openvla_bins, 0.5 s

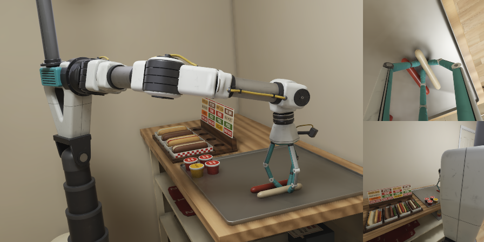R 319 201 1127, 10 97 22, -70 23 -68, 22, tips 0 -17 198, 17 10 199, -14 6 198. Base. Camera 504, -10 -97 -23

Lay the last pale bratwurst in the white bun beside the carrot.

124 85 117 128 128 128 10 128 129 128 127 127 127 129 130 128 128 128 128
